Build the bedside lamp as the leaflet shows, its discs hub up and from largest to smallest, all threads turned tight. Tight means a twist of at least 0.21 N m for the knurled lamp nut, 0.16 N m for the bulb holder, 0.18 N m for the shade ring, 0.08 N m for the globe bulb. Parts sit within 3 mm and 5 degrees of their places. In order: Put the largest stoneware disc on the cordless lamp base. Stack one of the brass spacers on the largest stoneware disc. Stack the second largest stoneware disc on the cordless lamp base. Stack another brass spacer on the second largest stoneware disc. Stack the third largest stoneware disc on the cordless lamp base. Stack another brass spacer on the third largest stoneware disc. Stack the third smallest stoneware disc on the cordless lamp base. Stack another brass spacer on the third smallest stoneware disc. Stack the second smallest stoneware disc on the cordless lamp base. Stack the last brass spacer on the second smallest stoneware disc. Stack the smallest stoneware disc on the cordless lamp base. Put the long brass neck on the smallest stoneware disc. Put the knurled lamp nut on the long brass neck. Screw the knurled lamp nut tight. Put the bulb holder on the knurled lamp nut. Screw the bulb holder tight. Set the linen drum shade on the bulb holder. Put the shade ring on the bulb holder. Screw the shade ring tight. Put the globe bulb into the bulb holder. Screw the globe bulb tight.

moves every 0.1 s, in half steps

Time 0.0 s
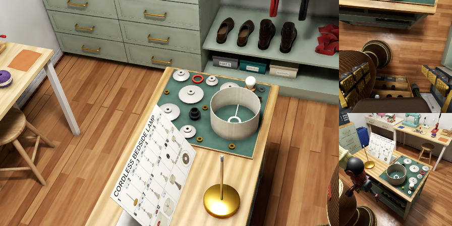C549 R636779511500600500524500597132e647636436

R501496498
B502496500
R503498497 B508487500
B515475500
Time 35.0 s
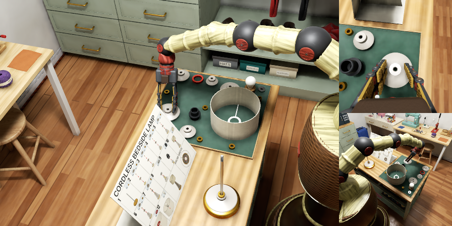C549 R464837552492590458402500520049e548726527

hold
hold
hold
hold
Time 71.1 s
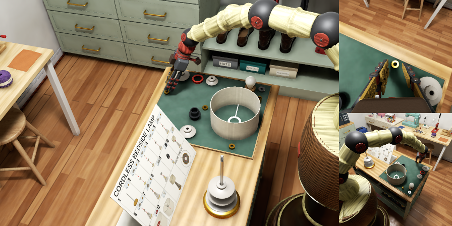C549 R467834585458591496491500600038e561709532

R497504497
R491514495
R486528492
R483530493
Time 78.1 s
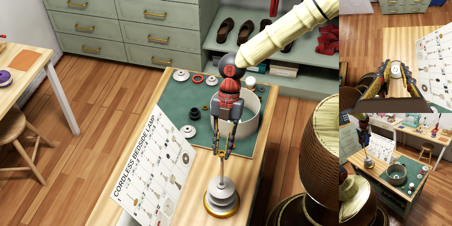C549 R512765434485591460407500536025e611645465

R503548503
R503564503
R504588501
R502604501
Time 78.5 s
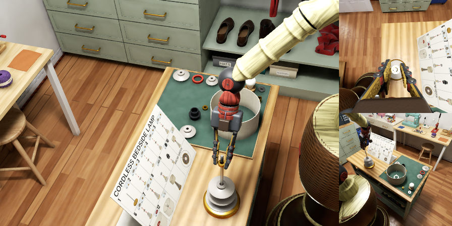C549 R512781434485591460407500536025e604649465

R501614502
R501612502
R503596503
R503578503
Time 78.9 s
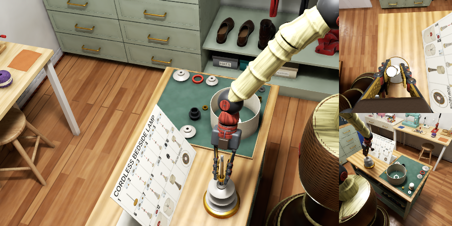C549 R512804434486591460407501536024e592660465

R501550502
R501528502
R501508502
R501500502500500500513
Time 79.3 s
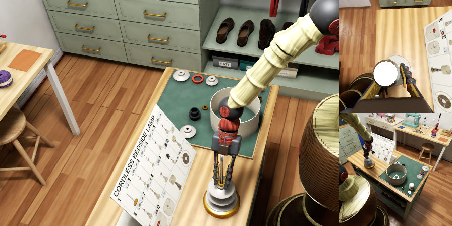C549 R512810434485591460407500536024e588664464

hold
hold
hold
hold
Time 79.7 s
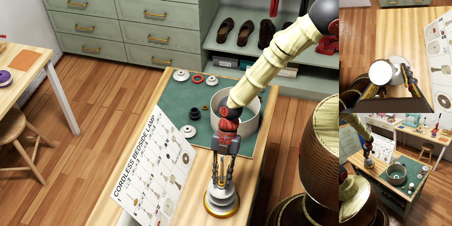C549 R512810434485591460407501536033e587664465

hold
hold
R504496501
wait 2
R508488517
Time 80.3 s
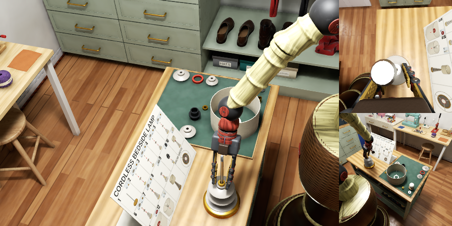C549 R512810434485591460407500536037e588664465

R513478535499502502500
R523460566499504502500
R531452593500506500500
R522452616500506500500
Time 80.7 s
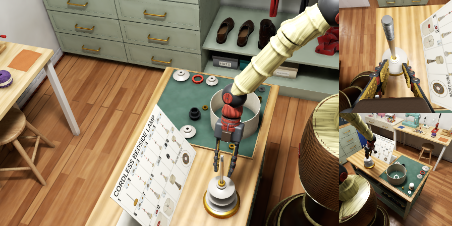C549 R515804443484590460407500537037e595660469

R513466626501508498500
R497482632502512499500
R482496634502514499511
R476506634502514499500
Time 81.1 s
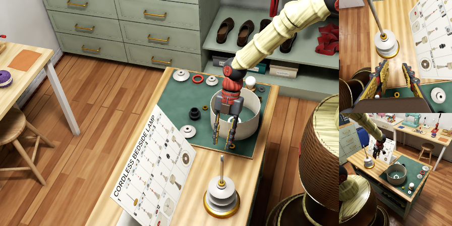C549 R516799472481590462411500545037e597658478

R471512635502514499500
R471512635502516501500
R471510635502516501500
R472510633502516501500
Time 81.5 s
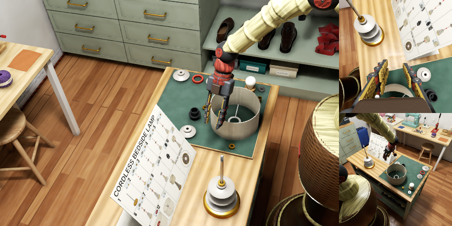C549 R510801500477590463416501554045e591663490

R472512633502516501500
R472512633502516501500
R469512635502516501500
R470512633502516501500
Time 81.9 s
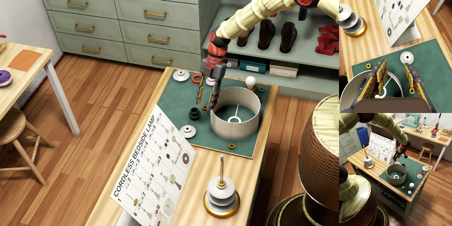C549 R504804527474590466422501562048e585670504

R470512633502516501500
R471510631504516501500
R472510633504516501500
R472512631502516501500
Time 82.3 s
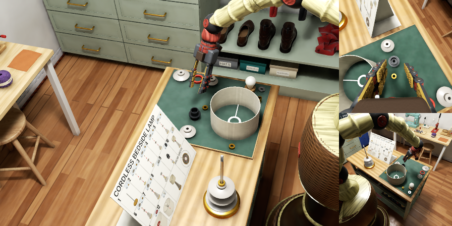C549 R498807555470590469429501570048e580680519

R471512631502516501500
R469512628502516501500
R469510628502516501500
R471510629502516501500
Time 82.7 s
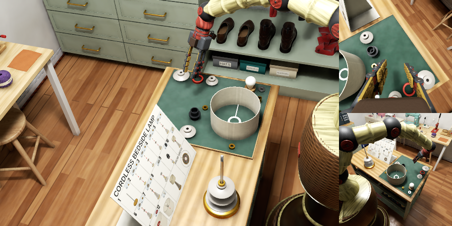C549 R493810582468590472437502578048e576693533

R471512629504514501500
R474522619504514501500
R475536605502514501500
R483556576501512502500
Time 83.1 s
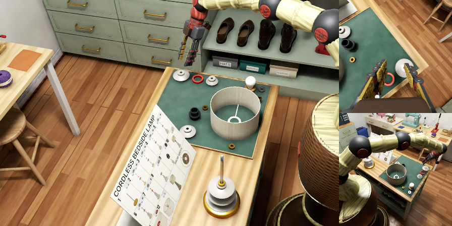C549 R487815607466591475445502583048e572712547

R490570545503508503500
R496562515
R499538502
R501514498502502501500
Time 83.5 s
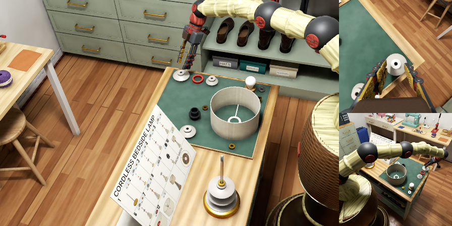C549 R486828614464591477447501585048e571725551

hold
R501498498
hold
hold
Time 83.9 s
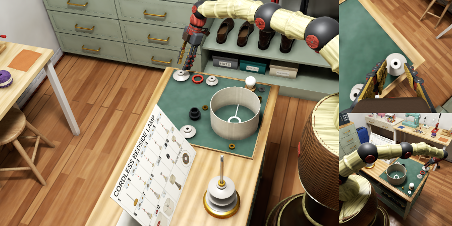C549 R486829614464591478448500585048e571726551

hold
R502494494
R502494492
R502494492
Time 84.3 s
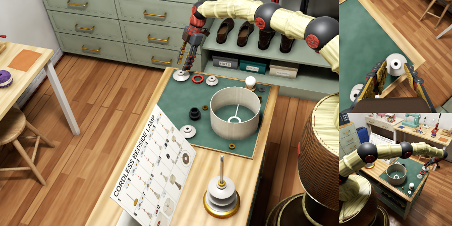C549 R486829613464591478448500585048e571726551

hold
hold
R497506495
R493516494
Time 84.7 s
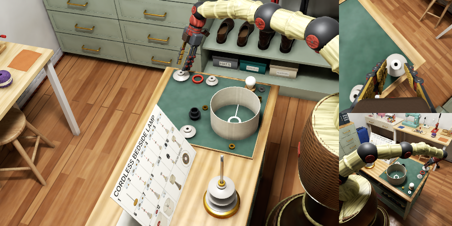C549 R485830613464591478448500585048e570726551

R488528491
R486530490
R489526489
R494518490
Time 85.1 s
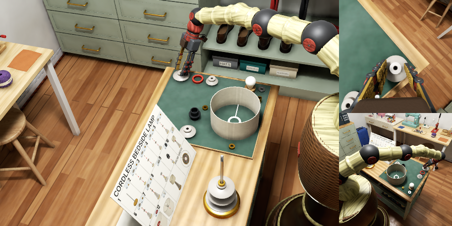C549 R482836612464591478448501585048e568732551

R498504493
hold
hold
hold
R503496497500500500476
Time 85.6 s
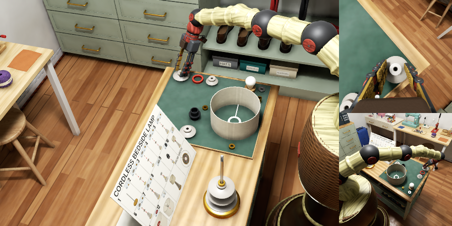C549 R482837611464591478448500585048e568733551

hold
R503494497
hold
hold
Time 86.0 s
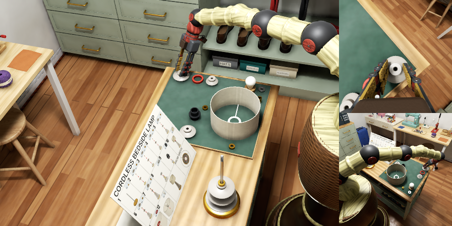C549 R482837612464591478448500585037e568733551

hold
hold
hold
hold
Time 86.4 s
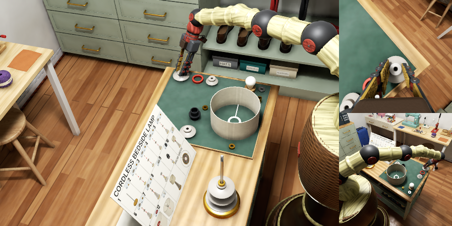C549 R482837612464591478448500585035e568733551

hold
hold
hold
R504478495e500514500
R505460489
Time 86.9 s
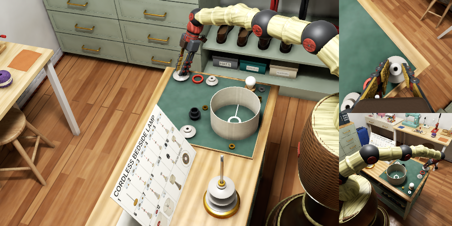C549 R482835611464591478448500585035e568733550

R509438465500496500500
R516428434500492500500
R523428407500488500500
R528434391500486500500
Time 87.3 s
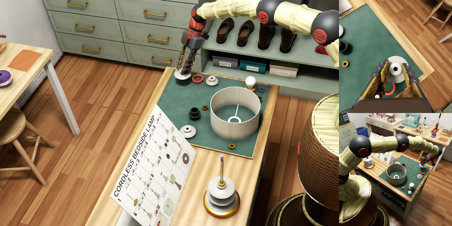C549 R485822597465591476443499582035e571714543

R528440381498484499500
R529440379498484499500
R529438379499484498500
R529436379499484498500
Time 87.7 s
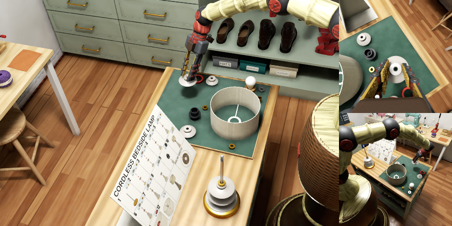C549 R490811573467591473435499576035e575693529

R529436377498482499500
R529438377498482499500
R529438377498484499500
R529438379499484498500
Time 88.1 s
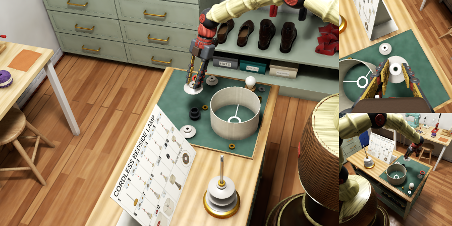C549 R496799548470591470427499569035e581677514

R529438379499484498500
R529436379498484499500
R529438377496484499500
R529436377496482499500
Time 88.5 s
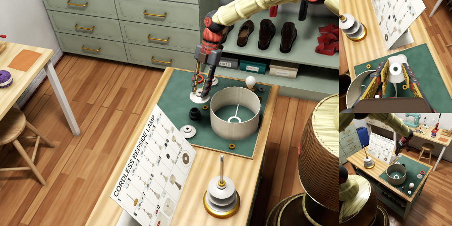C549 R500788527474591467421499561035e589664499

R529438379498482499500
R529438379498484499500
R529438379498484499500
R529436379498484499500
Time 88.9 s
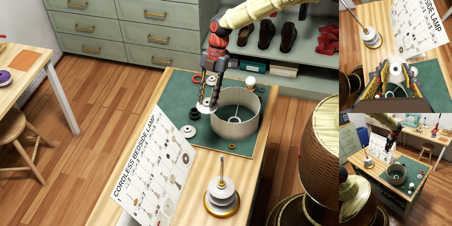C549 R506775499478591464414499551035e599655486

R531436380498484499500
R530436382498484499500
R530438382498484499500
R527438385498484499500
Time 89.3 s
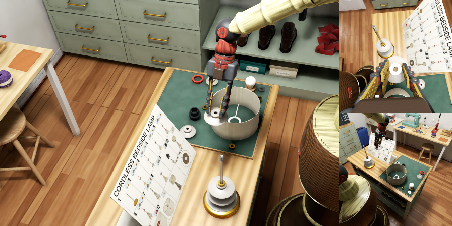C549 R512763474482591463409499542035e611648474

R526446395496486499500
R522458411496490499500
R517474436498494499500
R511486459498496499500
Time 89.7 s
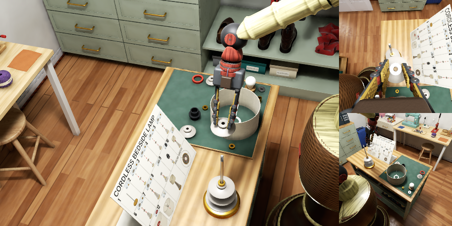C549 R516756458484591461407499536035e619645469

R505492481
hold
hold
hold
hold
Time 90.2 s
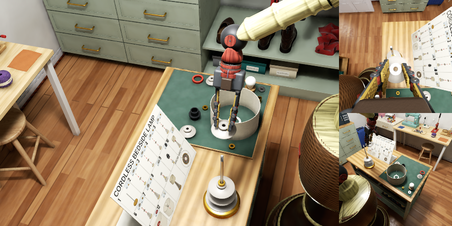C549 R516756456485590460406500535035e619645469

hold
R503496503
R504498507
hold
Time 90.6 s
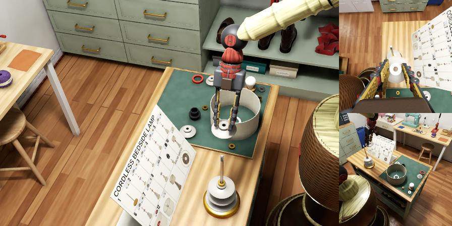C549 R516756456485590460406500535035e619645469

hold
hold
R500496485
R496496468
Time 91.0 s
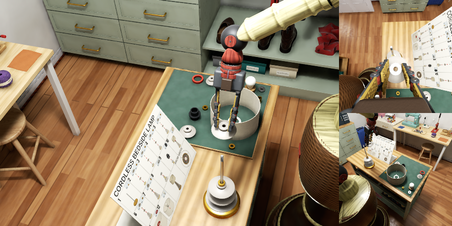C549 R515756455485591460406500535035e619645469

R491498442
R488498424500500500500
R487498420
R490500431
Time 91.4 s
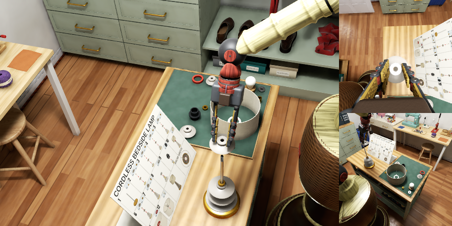C549 R512757439485591461407500535035e617645467

R496510455
R499520481
R501526498
R501530502
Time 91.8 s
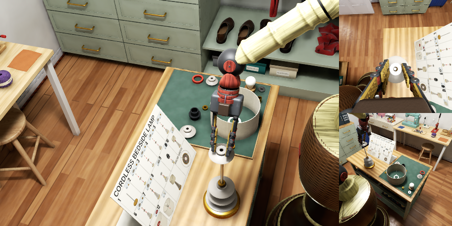C549 R511762435485591460406500535035e614646466

R504546501
R502568501
R499588502
R499598502
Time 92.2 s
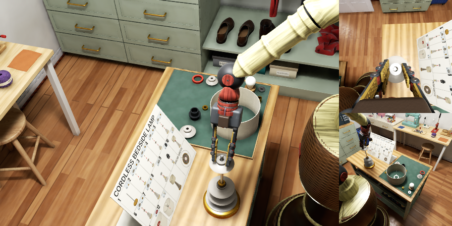C549 R512777435486591460406501535035e607650465

R499606502
R499602502
R499588502
R499566502
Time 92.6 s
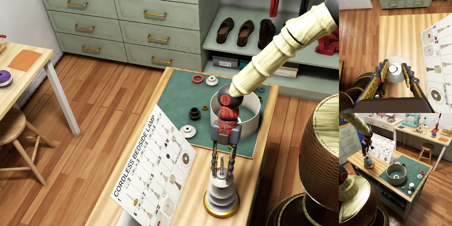C549 R512798435486591460406501535035e596659465

R499540502
R499520504
R499504502
R499498502499500502512
